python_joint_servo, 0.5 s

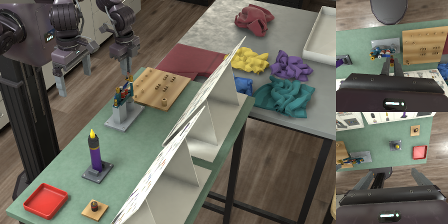R joints 163 36 -145 101 -84 51 129, 442 -290 328, 0 0 -100, 0 -100 0, 110. L joints 146 2 -131 103 -41 47 2, 438 -5 196, -1 1 -100, 17 99 1, 11. Torso joints 753. Base. Camera 1134 -1083 1047, -34 69 -63, 90 44 0
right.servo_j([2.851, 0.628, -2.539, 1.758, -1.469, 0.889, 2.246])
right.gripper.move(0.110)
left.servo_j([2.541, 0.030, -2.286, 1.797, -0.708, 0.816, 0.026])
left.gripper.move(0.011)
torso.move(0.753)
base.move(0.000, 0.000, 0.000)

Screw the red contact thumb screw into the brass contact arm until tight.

right.servo_j([2.852, 0.628, -2.539, 1.759, -1.470, 0.889, 2.246])
left.servo_j([2.543, 0.028, -2.280, 1.803, -0.717, 0.805, -1.007])
left.gripper.move(0.006)
